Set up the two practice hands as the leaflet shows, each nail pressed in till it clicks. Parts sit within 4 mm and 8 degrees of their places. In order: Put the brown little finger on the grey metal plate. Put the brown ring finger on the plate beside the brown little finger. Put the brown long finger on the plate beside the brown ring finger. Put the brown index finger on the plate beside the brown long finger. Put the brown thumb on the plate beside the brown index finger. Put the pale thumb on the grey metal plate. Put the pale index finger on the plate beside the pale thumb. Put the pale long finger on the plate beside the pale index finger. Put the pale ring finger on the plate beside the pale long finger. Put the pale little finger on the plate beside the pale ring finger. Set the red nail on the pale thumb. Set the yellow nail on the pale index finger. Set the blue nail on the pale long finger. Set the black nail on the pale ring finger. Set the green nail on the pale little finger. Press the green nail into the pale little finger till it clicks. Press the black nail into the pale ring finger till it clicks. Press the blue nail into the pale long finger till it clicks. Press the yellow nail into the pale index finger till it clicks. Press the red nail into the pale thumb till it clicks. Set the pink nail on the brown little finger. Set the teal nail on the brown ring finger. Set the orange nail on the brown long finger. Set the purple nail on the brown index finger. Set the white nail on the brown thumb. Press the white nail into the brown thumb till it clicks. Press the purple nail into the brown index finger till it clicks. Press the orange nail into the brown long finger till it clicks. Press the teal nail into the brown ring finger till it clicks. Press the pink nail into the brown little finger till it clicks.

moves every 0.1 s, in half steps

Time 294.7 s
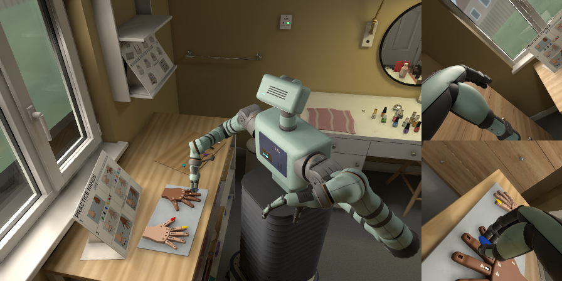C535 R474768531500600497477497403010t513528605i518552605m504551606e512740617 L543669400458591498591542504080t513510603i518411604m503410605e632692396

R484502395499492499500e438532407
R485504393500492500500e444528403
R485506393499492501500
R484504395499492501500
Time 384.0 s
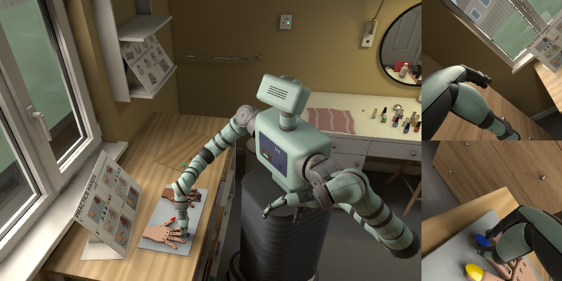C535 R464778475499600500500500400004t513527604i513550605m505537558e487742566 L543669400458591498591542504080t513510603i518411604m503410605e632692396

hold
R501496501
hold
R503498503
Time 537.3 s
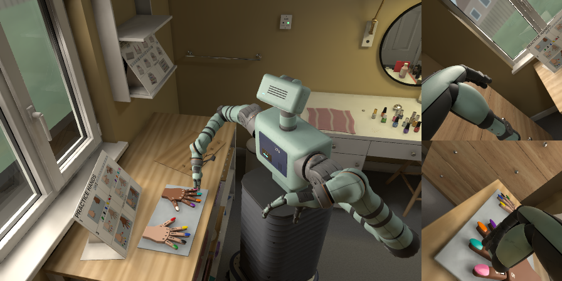C535 R477774540502599485483486403000t517537567i515540604m505537563e513720632 L543668400458591498591542504080t513510603i518411604m503410605e632692396

R503506505521488503500
R502504507519492503500
R503500505514494502500
R503500503510494501500
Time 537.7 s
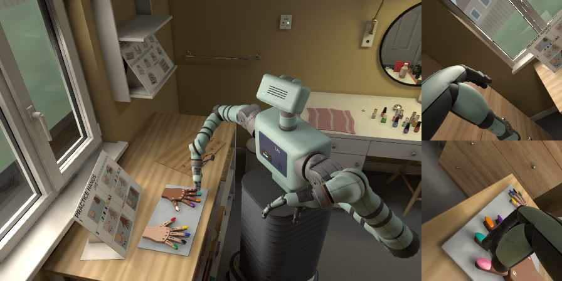C535 R477775541500600498489498401000t517537567i515540604m505537563e508718630 L543668400458591498591542504080t513510603i518411604m503410605e632692396

hold
hold
hold
R501502501
R501506501
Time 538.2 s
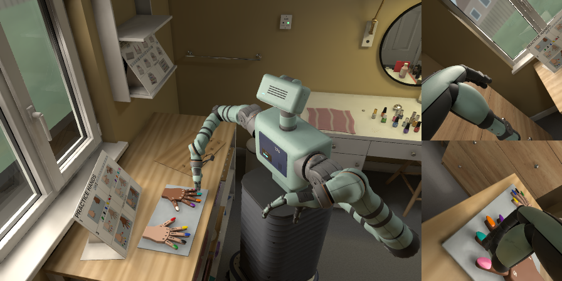C535 R477776541500600500490500400000t517537567i515540604m505537563e507718630 L543668400458591498591542504080t513510603i518411604m503410605e632692396

R501508501
R501510501501500501500
R501510501
R503508500
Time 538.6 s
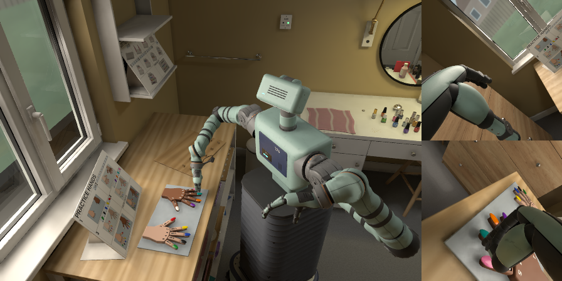C535 R477779541500600500490500400000t517537567i515540604m505537563e507720629 L543669400458591498591542504080t513510603i518411604m503410605e632692396

R503506497
R501504496
R500500494
R500498494e501512493
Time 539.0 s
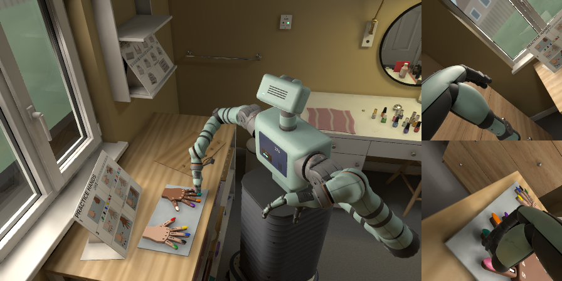C535 R477780540500600500490500400000t517537567i515539604m505537563e507722628 L543668400458591498591542504080t513510603i518411604m503410605e632692396

R501496496
hold
hold
hold
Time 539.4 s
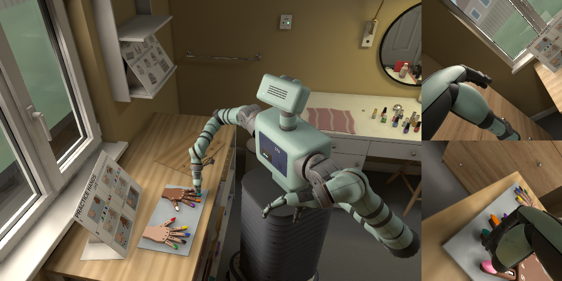C535 R477780540500600500490500400000t517537567i515539604m505537563e507723628 L543668400458591498591542504080t513510603i518411604m503410605e632692396

hold
hold
R501498501
hold
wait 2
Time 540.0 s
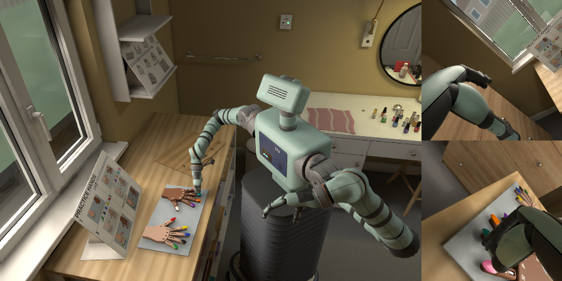C535 R477780540500600500490500400000t517537567i515539604m505537563e507723628 L543668400458591498591542504080t513510603i518411604m503410605e632692396

R502488504
R502476504
R501468496
R499466486
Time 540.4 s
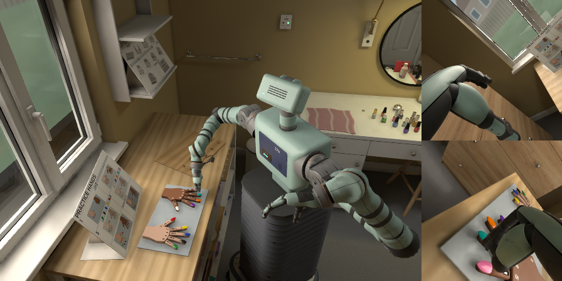C535 R477776539500600500490500400000t517537567i515539604m505537563e506720628 L543668400458591498591542504080t513510603i518411604m503410605e632692396

R499472483
R499478486
R501488493
hold
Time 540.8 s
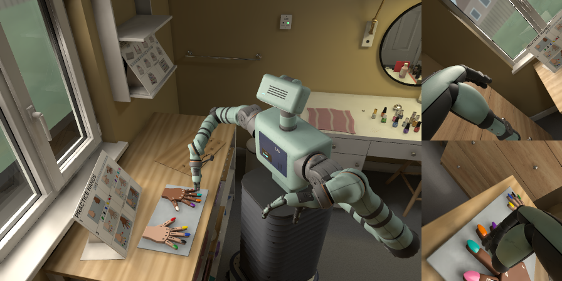C535 R477772536500600501490500400000t517537567i515539604m505537563e503719627 L543669400458591498591542504080t513510603i518411604m503410605e632692396

hold
hold
R500498506496502499500
R496496510493504499500
R495496514490504499500
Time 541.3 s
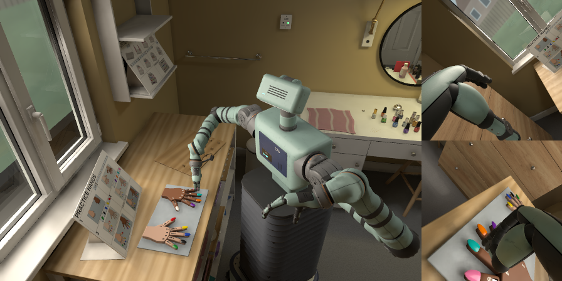C535 R476771537500600498489498401000t517537567i515539604m505537563e504719628 L543669400458591498591542504080t513510603i518411604m503410605e632692396

R494498519486506498500
R492500525481510497500
R489500530480512496500
R489502530479512497500
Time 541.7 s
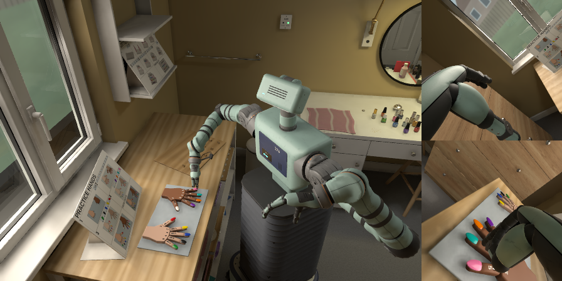C535 R474771542503599484482485403000t517537567i515539604m505537563e511717633 L543668400458591498591542504080t513510603i518411604m503410605e632692396

R490506529479510500500
R492508525482510500500
R494510519484508500500
R496516510492504501500
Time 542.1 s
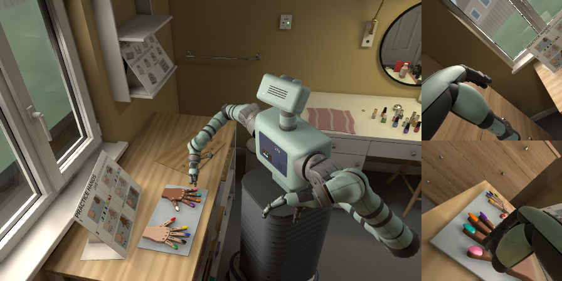C535 R472774546502595470475471408000t517537567i515539604m505537563e520720635 L543668400458591498591542504080t513510603i518411604m503410605e632692396

R500520503
R503514500
R501508501
R501506501
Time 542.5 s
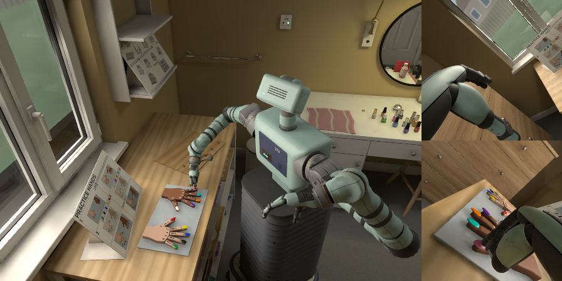C535 R472777547501595469474470408000t517537567i515539604m505537563e522723634 L543669400458591498591542504080t513510603i518411604m503410605e632692396

R501506501
R501510501
R501512501i500501500
R501516501
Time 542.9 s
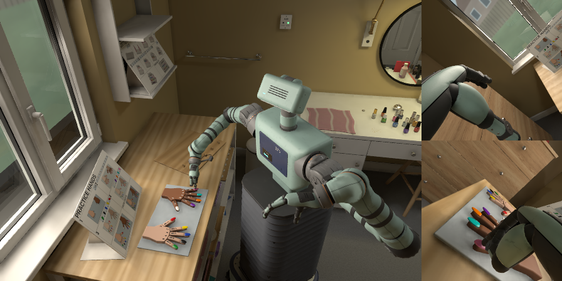C535 R472778547501595469474470408000t517537567i515539604m505537563e522724634 L543668400458591498591542504080t513510603i518411604m503410605e632692396

R501518501i500502501
hold
hold
hold
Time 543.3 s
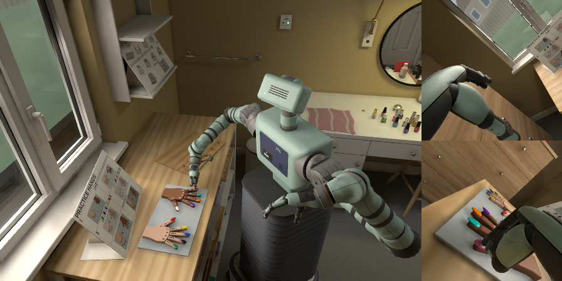C535 R472778547501595468474470408000t517537567i515540604m505537563e522724634 L544668400458591498591542504080t513510603i518411604m503410605e632692396

R501494501
R500474500
R499466499
R501474501i500499500
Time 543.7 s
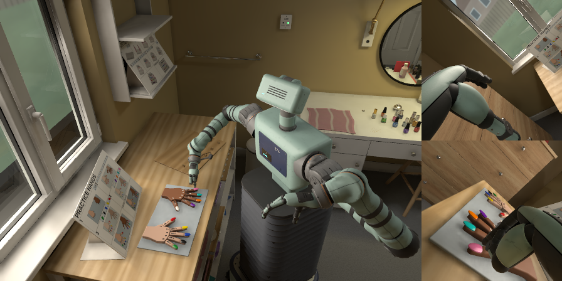C535 R472774547501595469474471408000t517537567i515541605m505537563e521720635 L543669400458591498591542504080t513510603i518411604m503410605e632692396

R504484501
hold
hold
hold
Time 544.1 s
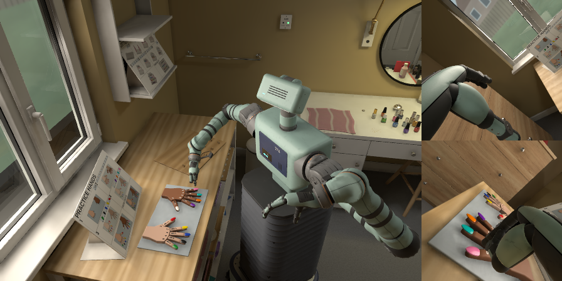C535 R472772547501595469474471408000t517537567i515540605m505537563e521719636 L543668400458591498591542504080t513510603i518411604m503410605e632692396

R499498501503498500500
R499500501506492500500
R500500503510488501500
R500502503513484501500
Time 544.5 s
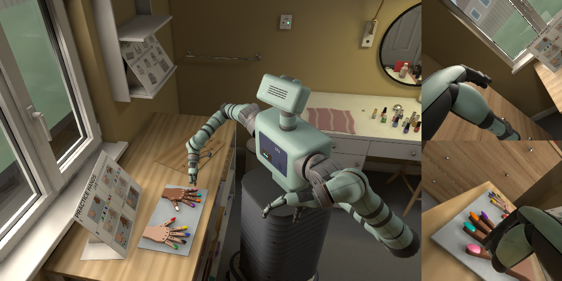C535 R472773547503597475481476405000t517537567i515540605m505537563e518718635 L543668400458591498591542504080t513510603i518411604m503410605e632692396

R500502503516478503500
R499502504517474505500
R499502504520474504500
R499504504520476504500
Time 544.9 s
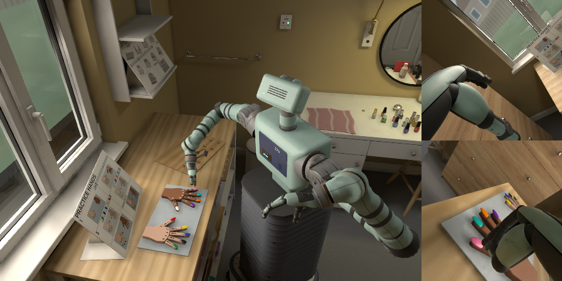C535 R471774548503599490500490401000t517537567i515540605m505537563e510715633 L543668400458591498591542504080t513510603i518411604m503410605e632692396

R500502506516478506500
R500500506513480506500
R502500504510486504500
R501500501507492501500
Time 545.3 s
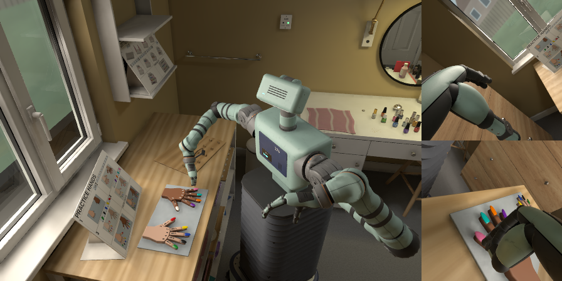C535 R471775549500600499513499401000t517537567i515540605m505537563e505713631 L543668400458591498591542504080t513510603i518411604m503410605e632692396

hold
R501498501500498500500
hold
hold
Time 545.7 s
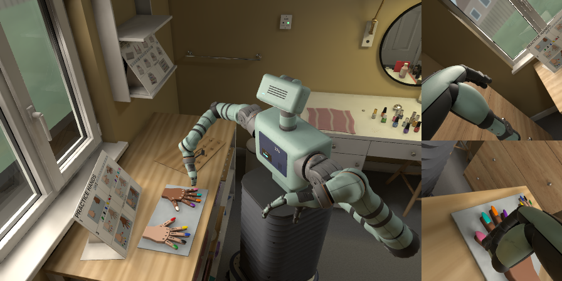C535 R471775549501600500515500401000t517537567i515540605m505537563e504713630 L543668400458591498591542504080t513510603i518411604m503410605e632692396

R501502501
R501508501
R501512501501500501500
R501512501
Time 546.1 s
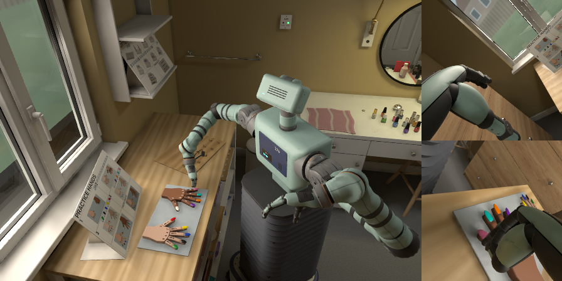C535 R471778550500600500515500401000t517537567i515540605m505537563e504714630 L543668400458591498591542504080t513510603i518411604m503410605e632692396

R503510500
R503510500
R503506497499500501500
R502500494
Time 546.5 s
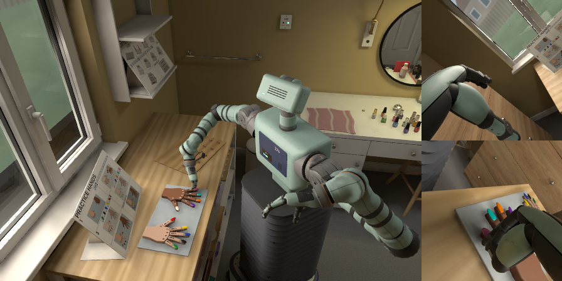C535 R471780549500600500515500401000t517537567i515540605m505537563e505716629 L543668400458591498591542504080t513510603i518411604m503410605e632692396

R502498494
hold
hold
hold
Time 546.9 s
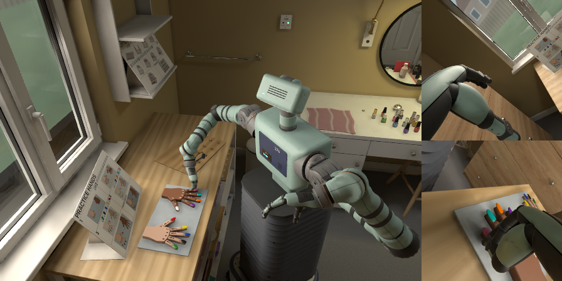C535 R471780548500600500515500401000t517537567i515540605m505537563e504717629 L543668400458591498591542504080t513510603i518411604m503410605e632692396

hold
hold
hold
R500488503
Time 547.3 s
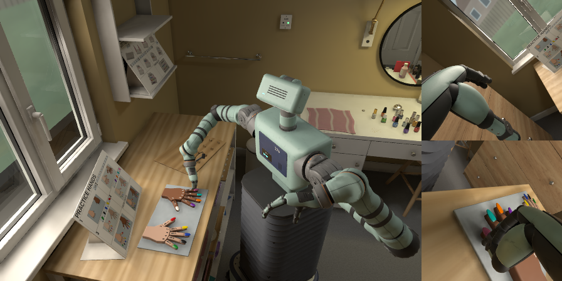C535 R471780548500600500515500401000t517537567i515540605m505537563e504717629 L543668400458591498591542504080t513510603i518411604m503410605e632692396

R502476504
R503468497
R503466487
R503472484
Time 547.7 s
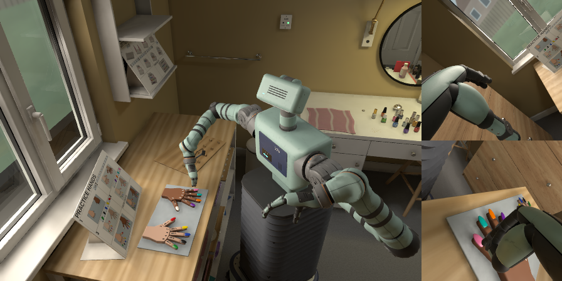C535 R472773547499600500515500401000t517537567i515540605m505537563e503713630 L543668400458591498591542504080t513510603i518411604m503410605e632692396

R503480487
R502488491
hold
hold
hold
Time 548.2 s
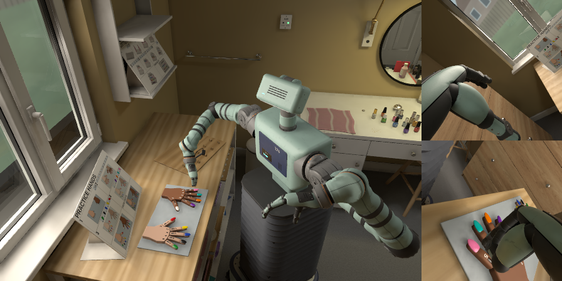C535 R472772545500600500515500401000t517537567i515540605m505537563e501712629 L543668400458591498591542504080t513510603i518411604m503410605e632692396

R501482501e500496503
R503466503e497484503
R513450506
R523436513
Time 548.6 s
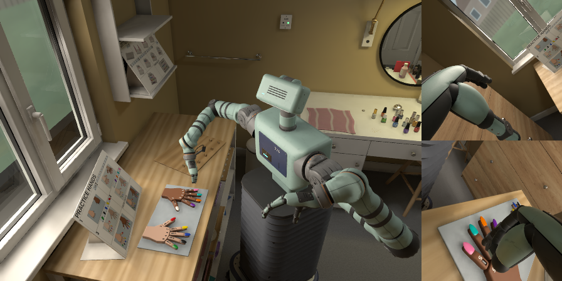C535 R473765545499600500515500401000t517537567i515540605m505537563e501708631 L543668400458591498591542504080t513510603i518411604m503410605e632692396

R540428522
R554426529e532410531
R557438529
R554452526
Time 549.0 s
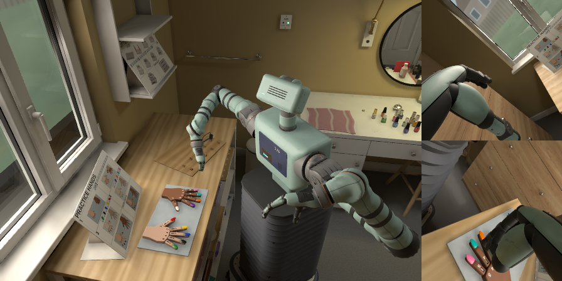C535 R483750551499600500514500401000t517537567i515540605m505537563e508689637 L543668400458591498591542504080t513510603i518411604m503410605e632692396

R542464521
R528476517
R513488509
hold
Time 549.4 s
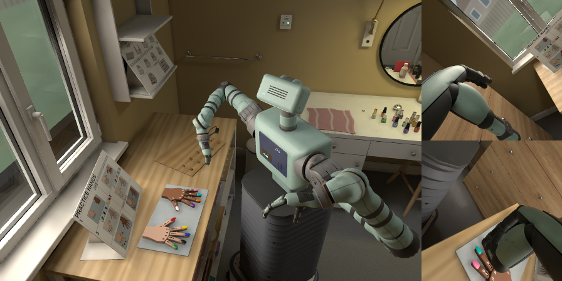C535 R490745554499600500515500401000t517537567i515540605m505537563e516688641 L543668400458591498591542504080t513510603i518411604m503410605e632692396

hold
hold
Ri500501500
Rt500500507i499508502m500500503
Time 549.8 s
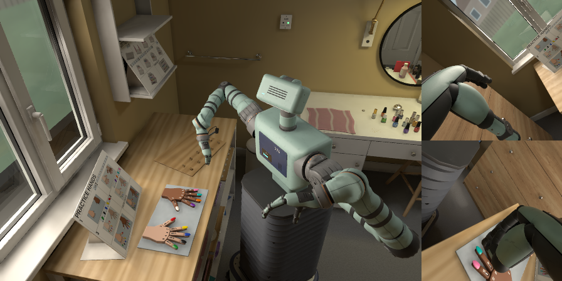C535 R489745554500600500515500401000t517537567i515540605m505537563e516688641 L543669400458591498591542504080t513510603i518411604m503410605e632692396

Rt499492525i499524504m500504518
R501496501t497472536i501536502m499523536
Rt496457528i503535499m498543536
Rt497461512i504527496m497542522
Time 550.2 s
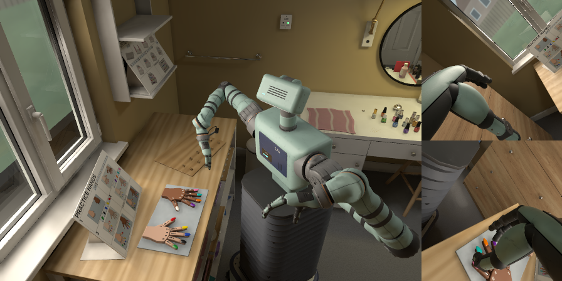C535 R489745554500600500515500401054t514506605i516579607m503566603e516688641 L543668400458591498591542504080t513510603i518411604m503410605e632692396

Rt498475500m501531506
Rm501516501
Rm501508500
hold
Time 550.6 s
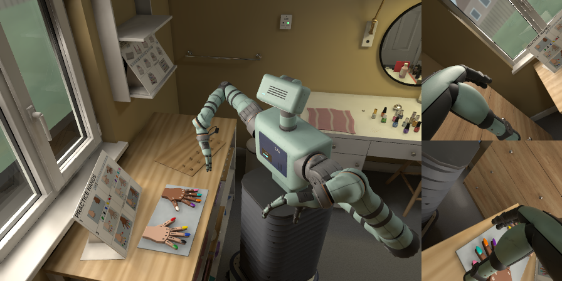C535 R490745554500600500515500401081t513490603i518589604m503589605e516688641 L543668400458591498591542504080t513510603i518411604m503410605e632692396

hold
hold
hold
hold
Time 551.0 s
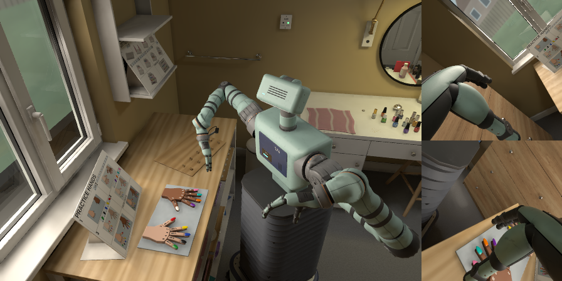C535 R490745554500600500515500401081t513490603i518589604m503589605e516688641 L543668400458591498591542504080t513510603i518411604m503410605e632692396

hold
hold
hold
hold
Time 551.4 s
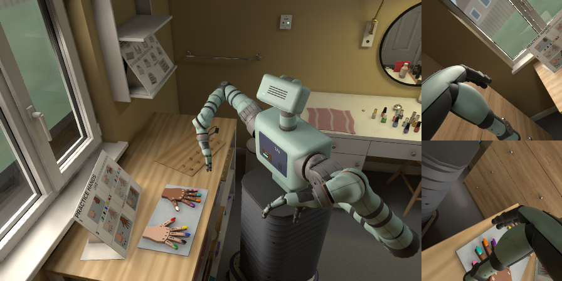C535 R490745554500600500515500401081t513490603i518589604m503589605e516688641 L543668400458591498591542504080t513510603i518411604m503410605e632692396

done
